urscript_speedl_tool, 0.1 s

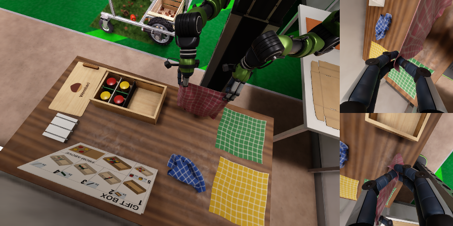R 96 564 408, 0 100 0, -13 0 99, 0, tips 0 -5 145, 12 3 146, -12 3 147. L 290 563 339, -25 80 -54, 6 57 82, 0, tips 0 6 146, 12 -3 148, -12 -2 147. Base. Camera 813, 6 91 41, 100 -7 0

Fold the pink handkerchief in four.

speedl(in_tool([0.002, 0.000, 0.043, -0.04, 0.00, 0.01]), a=5) # right
rq_move(255) # right
set_thumb([0.000, 0.000, 0.000]) # right
set_index([0.000, 0.000, 0.000]) # right
set_middle([0.000, 0.000, 0.000]) # right
speedl(in_tool([-0.011, 0.027, 0.034, -0.06, -0.01, 0.00]), a=5) # left
rq_move(255) # left
set_thumb([0.000, 0.000, 0.000]) # left
set_index([0.000, 0.000, 0.000]) # left
set_middle([0.000, 0.000, 0.000]) # left
set_base([0.000, 0.000, 0.00])
